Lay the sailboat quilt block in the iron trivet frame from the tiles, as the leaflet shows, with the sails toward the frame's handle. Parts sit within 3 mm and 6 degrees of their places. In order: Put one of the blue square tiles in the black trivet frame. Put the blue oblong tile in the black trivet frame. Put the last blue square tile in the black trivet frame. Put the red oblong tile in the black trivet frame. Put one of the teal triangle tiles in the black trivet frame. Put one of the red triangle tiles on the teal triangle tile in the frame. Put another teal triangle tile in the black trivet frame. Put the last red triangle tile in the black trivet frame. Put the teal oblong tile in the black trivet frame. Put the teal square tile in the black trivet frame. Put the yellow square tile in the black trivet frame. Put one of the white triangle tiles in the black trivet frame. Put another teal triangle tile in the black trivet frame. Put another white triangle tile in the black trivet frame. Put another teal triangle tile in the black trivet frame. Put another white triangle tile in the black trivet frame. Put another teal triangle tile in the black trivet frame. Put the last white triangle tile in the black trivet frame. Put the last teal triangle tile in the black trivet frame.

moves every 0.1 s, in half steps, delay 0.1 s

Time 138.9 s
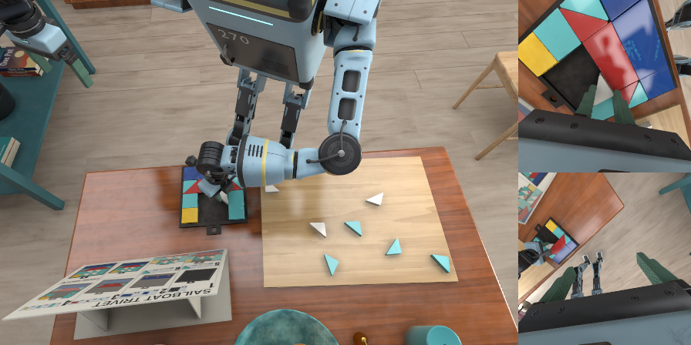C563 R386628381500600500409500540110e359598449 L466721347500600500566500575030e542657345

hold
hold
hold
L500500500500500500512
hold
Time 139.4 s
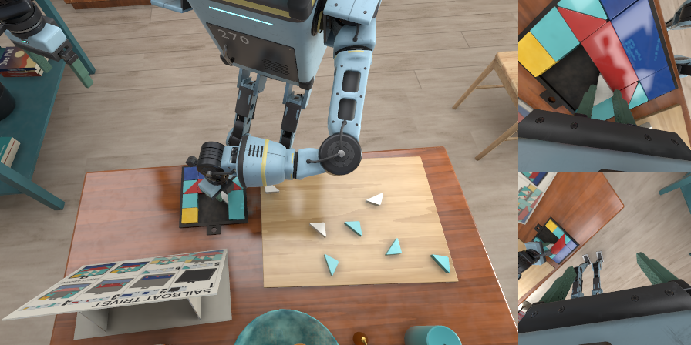C563 R386628381500600500409500540110e359598449 L466721347500600500566500575030e542658345

hold
hold
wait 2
L504482498500498500500
L513462495500496500500
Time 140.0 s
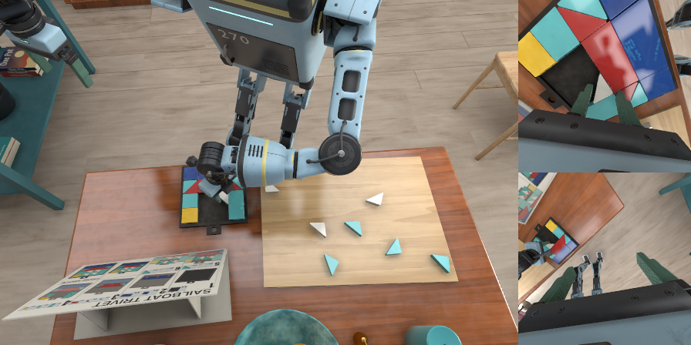C563 R386628381500600500409500540110e359598449 L466721347500600500566500576042e542658345

L538452486500492500500
L565454475500484500500
L588468470502474500500
L600486467502466500500
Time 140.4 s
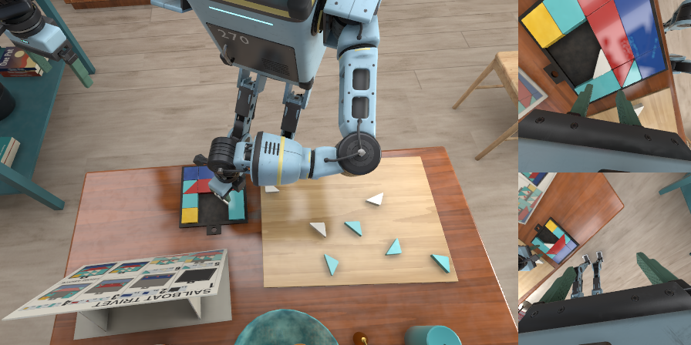C563 R386628381500600500409500540110e359598449 L476711343500600499558501582042e551654342

L603498465500464500500
L603500464500462500500e597482513
L603502463500462498500e595478517
L603500463500462500500e590478524
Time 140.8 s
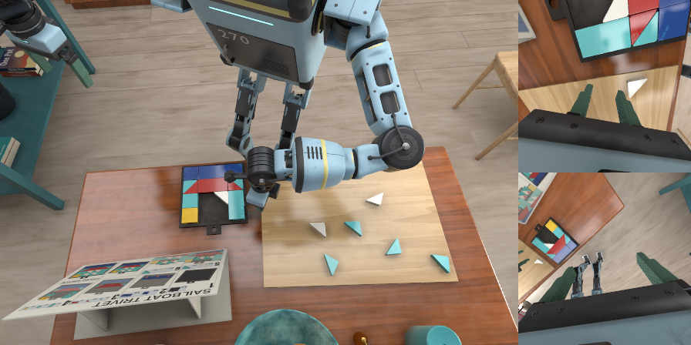C563 R386628381500600500409500540110e359598449 L499710335500600500532500595042e573651344

L603500465500462500500
L605500464500462500500
L605502466502464500500
L603500463500464500500
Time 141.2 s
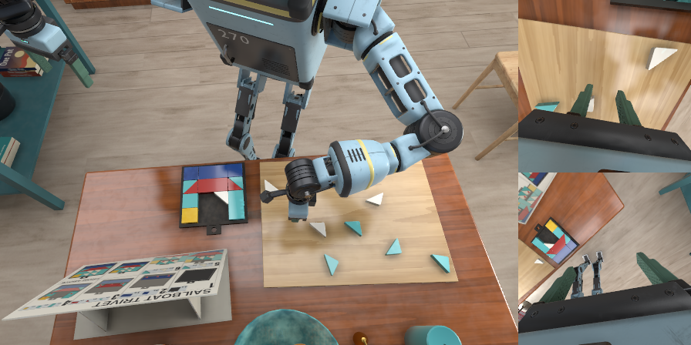C563 R387628381500600500409500540110e359598449 L523710328500600500504500600042e593646351

L603500463500462500500
L603500465500462500500
L603500465500462500500
L603500463500462498500
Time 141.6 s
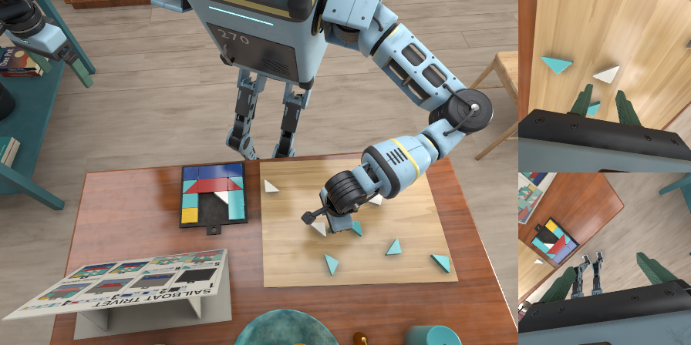C563 R387628381500600500409500540110e359598449 L545710320499600500475500597042e607640360

L603500463500462500500
L603502465500462500500
L605500466500462500500
L601500465500464500500
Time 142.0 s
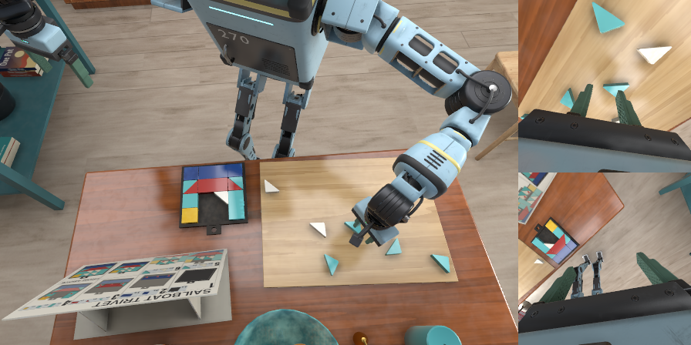C563 R386628381500600500409500540110e359598449 L569710312500600500447500585042e616635367

L594506469500464500500
L582512471500468500500
L563520479500476498500
L542528485500484498500
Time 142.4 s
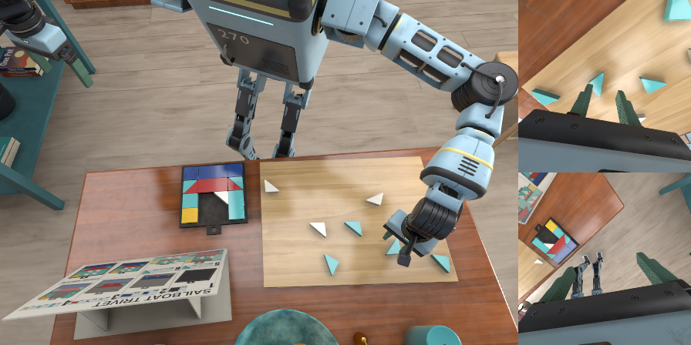C563 R387628381500600500409500540110e359598449 L588712305500600500428499569042e619632370

L521528492500490500500e495502493
L508522499
hold
L500504502
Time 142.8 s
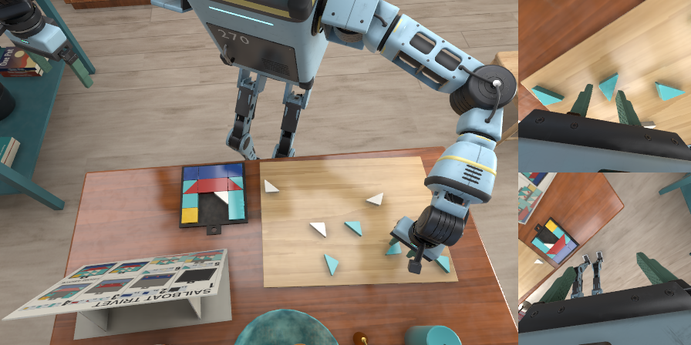C563 R386628381500600500409500540110e359598449 L593717303500600500423499564042e618633369

hold
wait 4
L496508500
L494518499498502500500
L494522499
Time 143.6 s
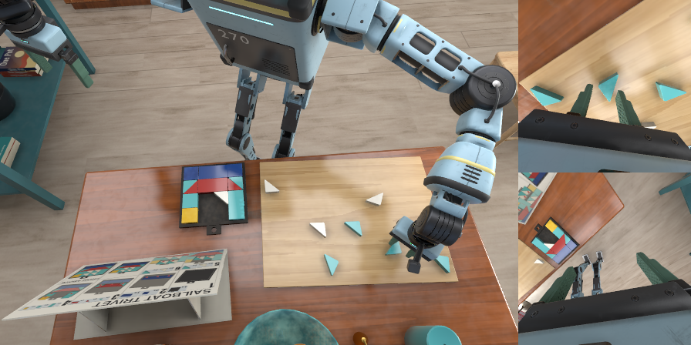C563 R387628381500600500409500540110e359598449 L592718303500600500423500564042e618633369

L498518500
L500512500
L502508500
hold
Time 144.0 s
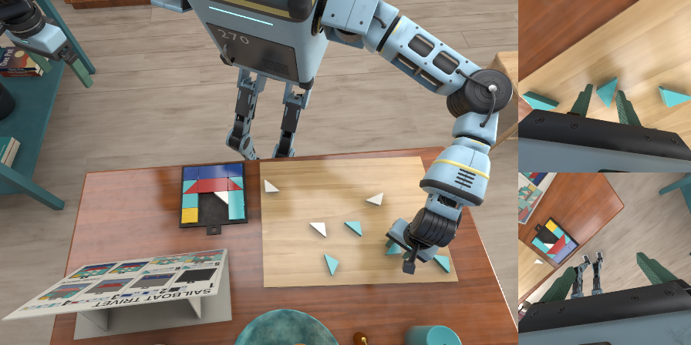C563 R386628381500600500409500540110e359598449 L592722303500600499424500565042e617635369

hold
hold
L500500502500500500484
hold
L500500500
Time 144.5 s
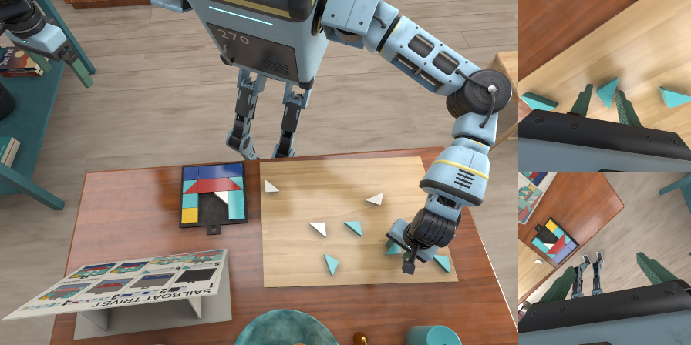C563 R386628381500600500409500540110e359598449 L592722303500600499424500565040e617635369

hold
hold
L500500500500500500495
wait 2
L496484500
L490466503
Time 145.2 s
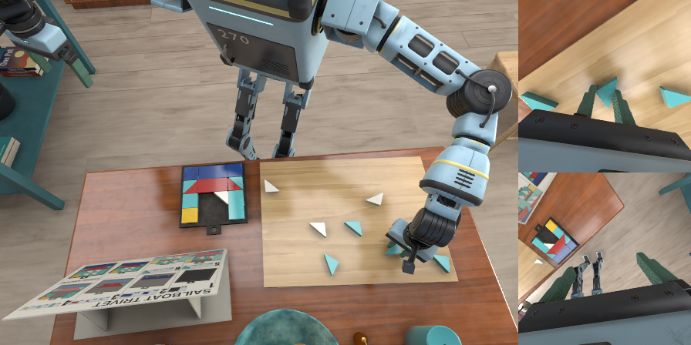C563 R386628381500600500409500540110e359598449 L592722303500600499424500565030e617635369

L473452509500504500500
L448448514500508500500
L423460519500516498500
L408478526500524500500
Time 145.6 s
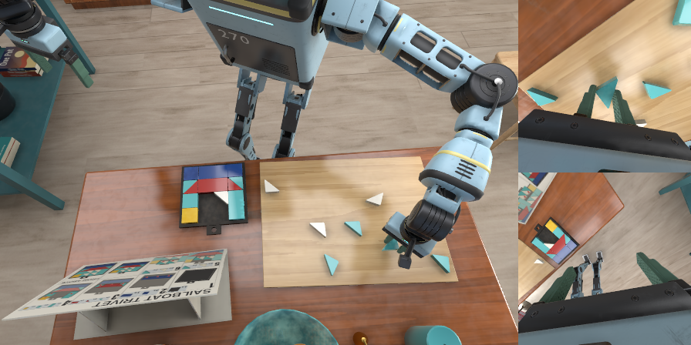C563 R387628381500600500409500540110e359598449 L585713305500600499426500567030e619632370

L400492527500530500500
L398498529502536500500
L398500529502536500500
L398500529500536500500e464520466
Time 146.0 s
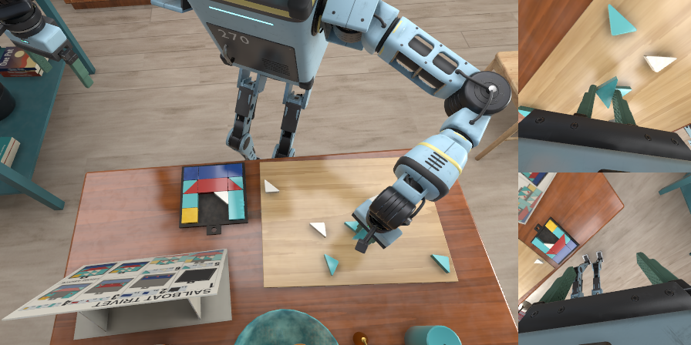C563 R387628381500600500409500540110e359598449 L564710311500600500443501582030e615635366

L400500529500536500500
L400498529500536500500
L400500529500536500500
L398500529500536500500
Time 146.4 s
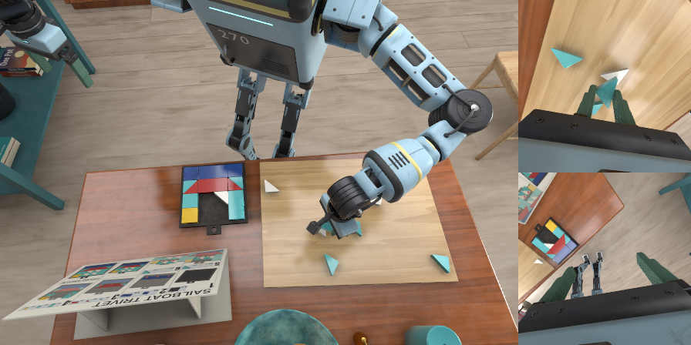C563 R386628381500600500409500540110e359598449 L542710318500600500468501595030e605641358

L398500529500536500500
L400500527500536500500e430520464
L400500529500538500500e423516465
L398498529500536500500
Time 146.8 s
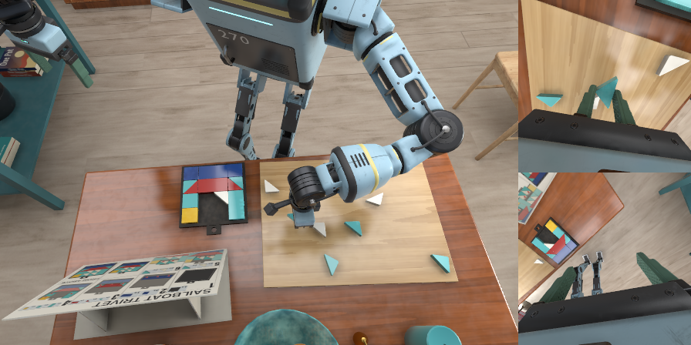C563 R386628381500600500409500540110e359598449 L519710324500600500495500600030e591647350

L400500529500536500500
L400500529500536500500
L400500529500536500500
L400500529500536500500
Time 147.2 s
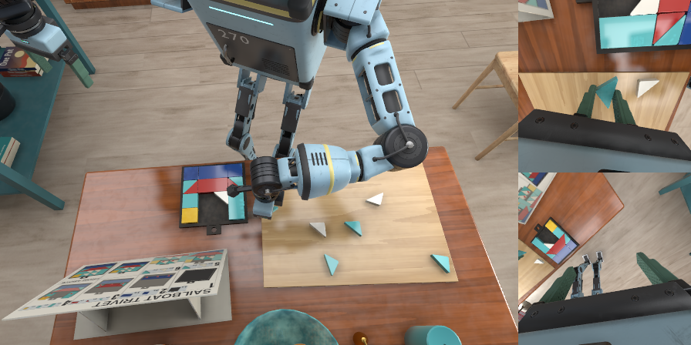C563 R386628381500600500409500540110e359598449 L497710331500600500524500597030e572651343

L398500529500536502500e405502489
L402502529500536500500
L410504526500534500500
L423510523500530500500
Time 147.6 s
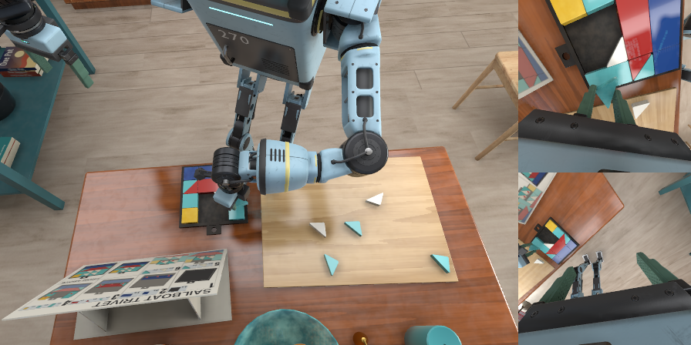C563 R386628381500600500409500540110e359598449 L474710337500600500550500587030e551652341

L442520515500522502500
L461528510500514502500
L481526506
L496520502
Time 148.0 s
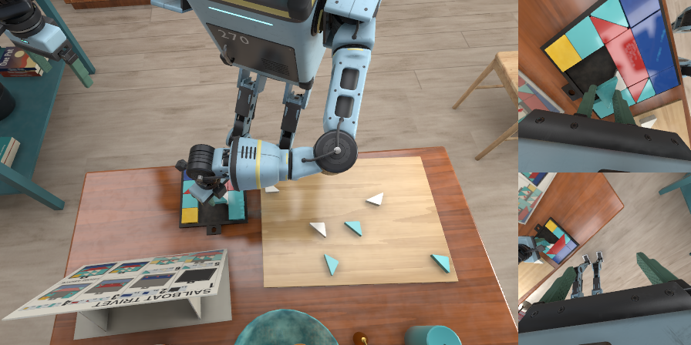C563 R386628381500600500409500540110e359598449 L461715341500600500564500576030e537654343

L500512500
hold
hold
hold
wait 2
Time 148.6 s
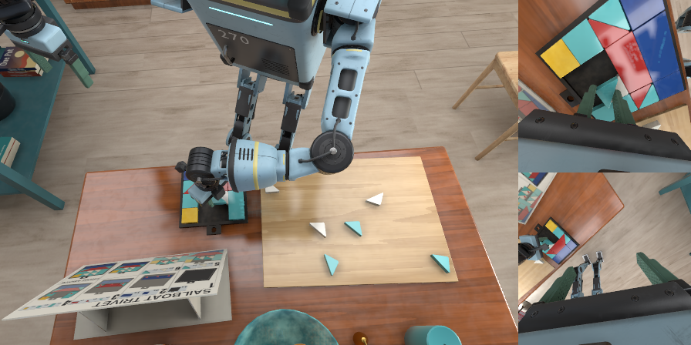C563 R386628381500600500409500540110e359598449 L460717341500600500565500576030e537655344

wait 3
L502502500500502498500
L502506498500504498500
L502508500
L500510500
L500510500
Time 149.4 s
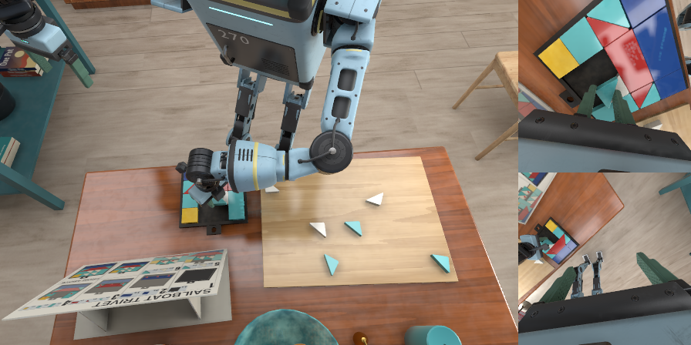C563 R386628381500600500409500540110e359598449 L460719341501600500566500575030e536655344

L500510502
L500508502
L500506500
L502504500
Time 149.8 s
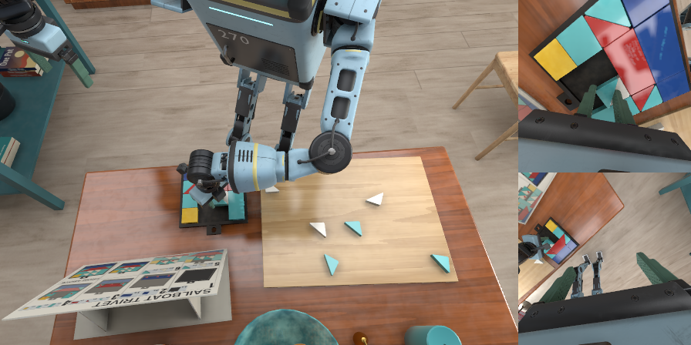C563 R386628381500600500409500540110e359598449 L460721341501600500566500575030e536656345

L502504500
hold
hold
hold
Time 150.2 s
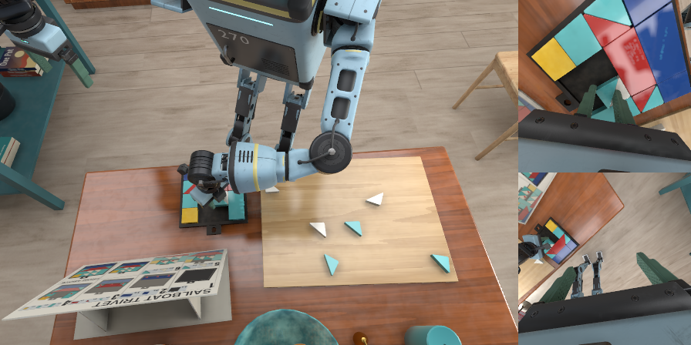C563 R386628381500600500409500540110e359598449 L461721341501600500566500575030e536657345

L500500500500500500512
hold
hold
hold
